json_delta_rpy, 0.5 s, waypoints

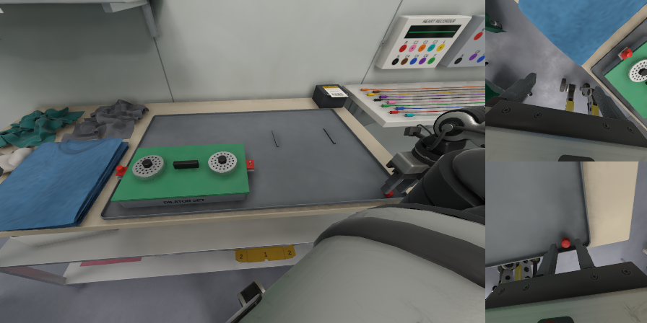R 101 -547 36, 0 0 -100, -50 -87 0, 34. L 492 254 216, 0 0 -100, 0 -100 0, 110. Base. Head -34 46. Camera 107 -45 428, 58 -39 -72, -56 -83 0

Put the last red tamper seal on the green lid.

{"right": {"position": {"x": 0.0, "y": 0.1, "z": -14.2}, "rotation": {"roll": -0.1, "pitch": -0.1, "yaw": 0.0}}, "left": {"position": {"x": 0.0, "y": -0.3, "z": 0.2}}, "base": {"forward": 0.0, "left": 0.1, "turn_left": 0.0}}
